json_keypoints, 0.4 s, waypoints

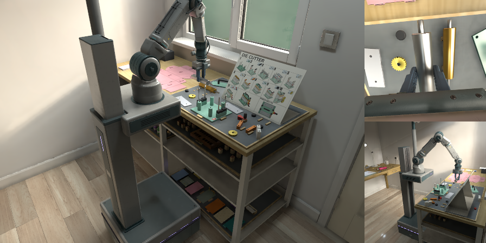R 527 137 110, 0 0 -100, 100 1 0, 31. Base. Camera -501 -1021 738, 51 68 -52, 79 -61 -2
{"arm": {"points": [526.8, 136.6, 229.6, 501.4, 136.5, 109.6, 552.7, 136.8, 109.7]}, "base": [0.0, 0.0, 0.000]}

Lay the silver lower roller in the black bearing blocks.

{"arm": {"points": [492.4, 68.8, 278.0, 482.2, 68.9, 158.0, 502.4, 68.8, 158.0]}, "base": [-0.1, 0.0, -0.001]}
